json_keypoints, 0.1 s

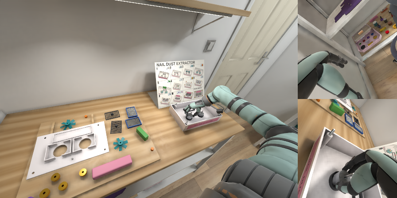R 351 -585 840, 0 0 -100, 72 70 0, 24, tips 13 21 105, 18 57 105, 3 58 105. L 70 331 469, 0 0 -100, -100 0 0, 81, tips 13 10 103, 18 -89 104, 3 -89 105. Base. Head -37 31. Camera 160 -56 1325, 58 -51 -63, -59 -80 11
{"right": {"points": [350.9, -585.7, 960.5, 334.9, -600.7, 840.4, 366.6, -569.9, 840.5], "thumb": [12.8, 20.6, 104.5], "index": [18.0, 57.1, 105.1], "middle": [2.9, 57.6, 105.0]}, "left": {"points": [70.1, 330.7, 589.3, 19.5, 331.1, 469.4, 120.1, 331.1, 469.1], "thumb": [12.7, 10.3, 103.3], "index": [17.8, -89.0, 104.3], "middle": [3.4, -89.5, 105.3]}, "base": [0.0, 0.0, 0.000], "head": [-0.645, 0.542]}

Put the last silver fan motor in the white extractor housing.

{"right": {"points": [350.8, -585.9, 956.3, 340.0, -595.9, 836.3, 361.3, -575.2, 836.4], "thumb": [15.8, 46.7, 95.3], "index": [16.9, 41.3, 100.1], "middle": [4.1, 48.7, 102.2]}, "left": {"points": [70.0, 330.9, 589.3, 19.3, 331.1, 469.4, 119.9, 331.1, 469.1]}, "base": [-0.1, 0.0, 0.000], "head": [-0.644, 0.542]}
